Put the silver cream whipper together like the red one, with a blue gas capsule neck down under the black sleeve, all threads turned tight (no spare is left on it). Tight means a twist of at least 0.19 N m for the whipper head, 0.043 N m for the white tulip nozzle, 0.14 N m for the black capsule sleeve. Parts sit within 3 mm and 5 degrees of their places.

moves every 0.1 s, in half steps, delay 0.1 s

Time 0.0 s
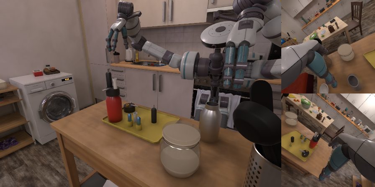C520 R468512486500600499449499414119t521486652i530630654m506630655e496512609 L568529359499600500550500587119t522514652i530370654m506370654e685528384

hold
R500494500 L500494500e491508497
R501482501e503482503 L500480503e480518495
R503466503e506464506 L500464503e470518497
R502454504e509450505 L500452503e466508498
R500442503499500501500e511440505 L500442503e463498501
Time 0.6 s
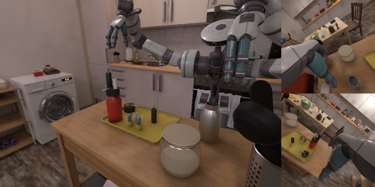C520 R468507487500600499449499414119t521486652i530630654m506630655e497508609 L568524359499600500550501587119t522514652i530370654m506370654e681531383

R500446500e509444503 L501446501499500499500e469492504
R500452500e507446501 L500452500e473486505
R499460499e506452503 L499460499e479482505
R499460499e506452503 L497460500e480482506
R500460500e504454501 L499460499e480482506
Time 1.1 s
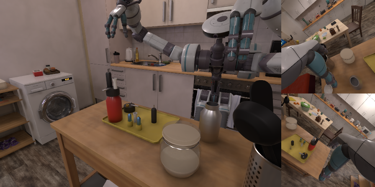C520 R468494487499600499449499414119t521486652i530630654m506630655e500493610 L569510359499600500550501587119t522514652i530370654m506370654e673528384

R500458500e504454501 L499460499e479484505
R499462499e504454501 L499464499e476490505
R498472496e501458501 L499472499e475496506
R498486496501500499500e499474501 Le475510506
L499502499
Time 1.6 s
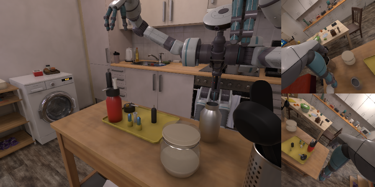C520 R468484486499600499449499414119t521486652i530630654m506630655e501481610 L569501359499600500550501587119t522514652i530370654m506370654e667524386

hold
hold
L501494501500500500500
hold
B503502502
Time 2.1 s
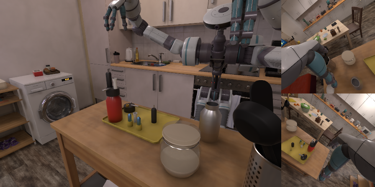C520 R468484486500600500449500414119t521486652i530630654m506630655e500479610 L568502359499600500550501587119t522514652i530370654m506370654e665526386

B510507506
B520514511
B529522516
B537528521
B543532525
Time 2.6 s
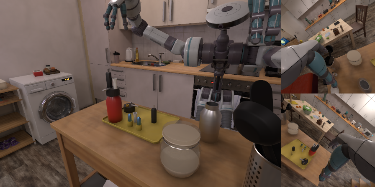C520 R471484470500600499452499412119t521486652i530630654m506630655e500480597 L576501346500600499547501588119t522514652i530370654m506370654e671526378

B547535527
B548536527
B547535526
B543532525
B537528522
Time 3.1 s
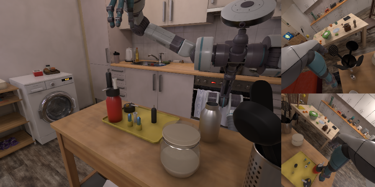C520 R485485421500600500461500408119t521486652i530630654m506630655e500479552 L601502308499600500538500592119t522514652i530370654m506370654e691526351

B530522518
B522516512
B512509507
hold
hold
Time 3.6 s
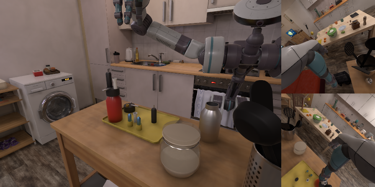C520 R493485397500600500466500406119t521486652i530630654m506630655e502479526 L615502290499600500533500594119t522514652i530370654m506370654e705526335

hold
hold
hold
hold
hold
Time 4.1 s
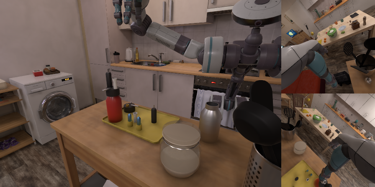C520 R493484398500600499466500406119t521486652i530630654m506630655e502479526 L614502291500600500533501594119t522514652i530370654m506370654e704526336

hold
hold
hold
R499512504500498500500t500501501i500499501m500498500 L503500511t500499500i500501500m500502500e516490501
R499526513t500505501i500495501m500495500 L509498528501500501500t500496501i500505501m500505500e534478502
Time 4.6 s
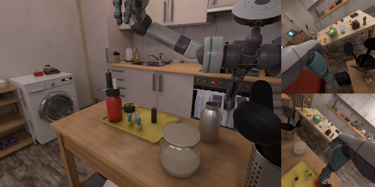C520 R493484398500600499466499406119t521486652i530630654m506630655e502479526 L614501292500600500533501594119t522514652i530370654m506370654e705526336

R494548530500494500500t500508501i500492501m500492500 L514494558502500504500t500496501i500505501m500505500e561466505
R490566546500490500500t500511501i500491500m500490500 L515492583503500508500t500494501i500506501m500505500e574458509
R487570551500488500500t500512501i500495499m500489500 L508492590505500513500t500497501i500501500m500501500e574458512
R490566548501488499500i500497498m500489500 L501498586506500514500t500491502i500505501m500502500e563464512
R491562544503490500500i500496499m500495500 L498504578509500514500t500499500i500500499e563464515
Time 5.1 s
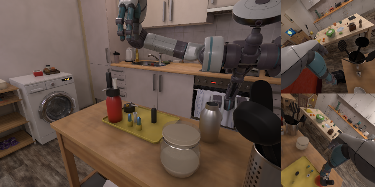C520 R491499408500600498473498404095t521501656i530616655m506617654e495501530 L617500309493600501533502594110t522507653i530377655m506376654e719517337

R491558538503490500500t500501498i500498499m500495500 L493506574509500517500t500498500i500502500e553470514
R491556541503490500500t500500499i500497500m500496500e479648455 L489510575510500521500t500490501i500506501m500505500e540498507
R490558546503490500500t500503500i500496500m500497500e493628466 L485514580511502524500t500501499i500499500m500502500e526520502
R487566554504490501500t500501500i500499500m500499500e505626477 L481520584512502528500
R488570565504488501500t500508500i500494500m500498500 L474524591515500536500i500497499
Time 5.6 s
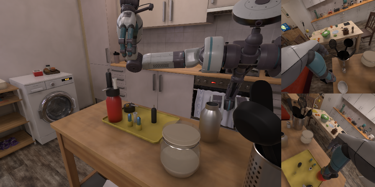C520 R488515419500600498482498402086t522504653i530611655m506610654e489541522 L613503330476597507534501594100t522501654i530381655m506380654e731514340

R485580571504486501500t500501500i500499500m500499500 L469538594518500542500
R483586570503486500500t500504500i500497500m500498500 L464550590520500546500
R483590570503486500500t500499500i500501500m500501500e541612509 L461558585521502550500
R483596570506486500500e546592538 L458568579523502555500
R486598567506486500500e551580551 L458572570521502556500e533630520
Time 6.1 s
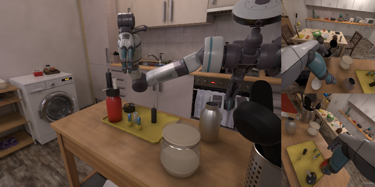C520 R484537437500600498494498400080t522508653i530608655m506609654e496577516 L603514354440578521534500594106t522505653i530379655m506379654e736533340

R490596554504486501500e554576545 L461574559521500553500e533624529
R491594541503488500500e553570537 L463574548520500549500e525632535
R492586529503492500500e548552545 L464578538518502548500e518636545
R495576517503494500500e541526564 L463580534517502546500e524618547
R499566510e536506573 L464580532517500543500e524600547
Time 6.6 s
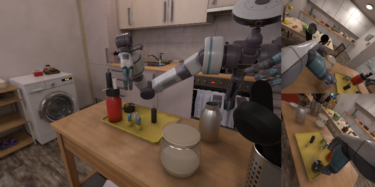C520 R482561448500600499504499400081t522507653i530609655m506609654e510597527 L591532367414540532535500594106t522505653i530379655m506379654e743566347

R500550506500498500500e527496564 L465580531515500539500e506614555
R500536503500498500500e520492552 L465582528514500535500e492628564
R500522500e511492532 L471568519511500527500e483620564
L478548512506500517500e483592556
L489526506503500508500e487554534
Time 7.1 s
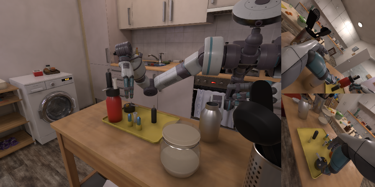C520 R482572449500600500506500400081t522507653i530609655m506609654e517596542 L583549374407510535535500594106t522505653i530379655m506379654e744595361

L496510502e495522514
Le499506504
hold
L500502500t500498500i500501500m500501500
R497508500 L496510502t500495500i500504500m500504500
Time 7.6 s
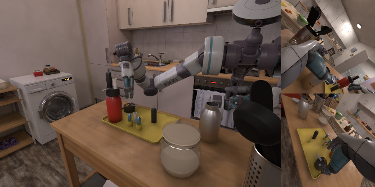C520 R482571449500600500506500400081t522507653i530609655m506609654e517596542 L582551375407507535535500594106t522505653i530379655m506379654e742601366

R497516500e508498518 L489520503t500493501i500504501m500502500e493516507
R496532502e515494536 L476540508t499498500i500501500e483530517
R494548503e525504535 L465560514i500501500m500501500e475546529
R494560503 L459576517m500502500e470558540
R497566500 L455582515e469560545
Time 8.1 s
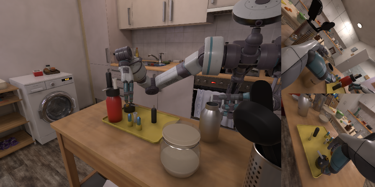C520 R481578450500600500506500400081t522507653i530609655m506609654e520596547 L578559376407507535535500594098t521500653i530383655m506381654e739607370

R500560500 L452574515e463556542
R500550500 L451562520e459548538
R500538500 L454546520e458538529
R500526500 L458532515e461530521
R501514501 L466520512e465522514
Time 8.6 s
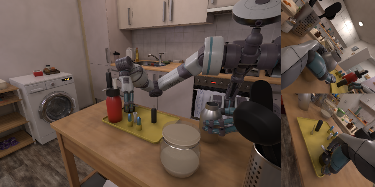C520 R481593450500600500506500400081t522507653i530609655m506609654e527602550 L564578381407507535535500594097t521501653i530384655m506383654e729621380

L473516511e472518512
R500500500 L483510506e482510508
Le492504503
hold
hold
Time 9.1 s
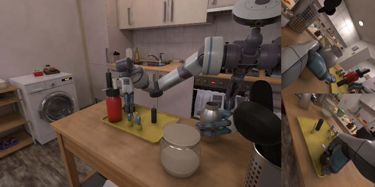C520 R481594450500600500506500400081t522507653i530609655m506609654e528603550 L559581383407507535535500594097t521501653i530384655m506383654e723625382

Rt500502500i500498500m500498500 Lt500497500i500502500m500503500
Rt500504500i500495500m500495500 Lt500493500i500505500m500506500
Lt500491500i500508500m500509500
Rt500504500i500495500m500495500 Lt500489500i500510500m500510500
Rt500504500i500495500m500495500 Lt500489500i500511500m500511500
Ri500495500m500495500 Lt500489500i500511500m500511500
